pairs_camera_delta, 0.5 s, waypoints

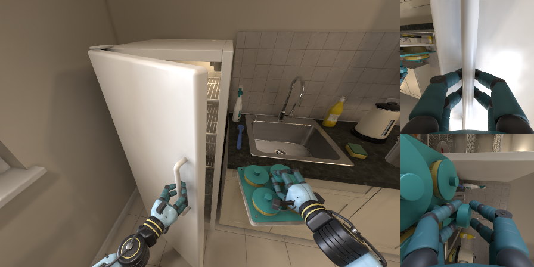R 275 143 530, -9 -40 91, -6 -91 -40, 11, tips 19 -16 131, 19 11 130, -19 11 129, -19 -19 131. L -63 199 557, 48 -49 73, -88 -27 40, 0, tips 19 6 130, 19 -3 131, -19 -2 130, -19 8 129. Base. Head 0 34. Camera 1111, 0 -82 -57

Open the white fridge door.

R: position x=-8 y=-4 z=-5 rotation rx=+0.1 ry=+0.1 rz=+0.0 grip=-11 thumb thumb_x=-1 thumb_y=+28 thumb_z=-15 index index_x=+0 index_y=-35 index_z=-25 middle middle_x=+0 middle_y=-34 middle_z=-24 ring ring_x=+0 ring_y=+42 ring_z=-27 | L: position x=-110 y=+46 z=-66 rotation rx=+0.5 ry=+1.6 rz=+1.0 grip=+1 thumb thumb_x=+0 thumb_y=-25 thumb_z=-16 index index_x=+0 index_y=+37 index_z=-31 middle middle_x=+0 middle_y=+35 middle_z=-30 ring ring_x=+0 ring_y=-34 ring_z=-25 | base forward=+0 left=+0 turn_left=+0.0 | head pan=+0.3 tilt=+0.1
